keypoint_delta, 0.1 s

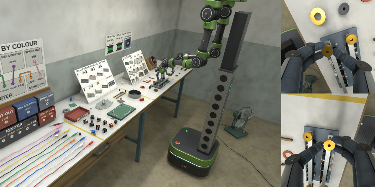R 383 824 2191, -7 99 10, 95 10 -31, 17, tips 0 -17 145, 12 17 146, -12 17 146. L 266 825 1992, -2 100 -5, -58 3 82, 17, tips 0 18 145, 12 -16 146, -12 -16 146. Base. Camera 914, 4 45 89, 100 -9 0

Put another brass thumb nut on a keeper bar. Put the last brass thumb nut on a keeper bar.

R488506508537505480508498488t500506498i500496498m500493497 L499506501510499486491500511t500493498i500506498m500506498
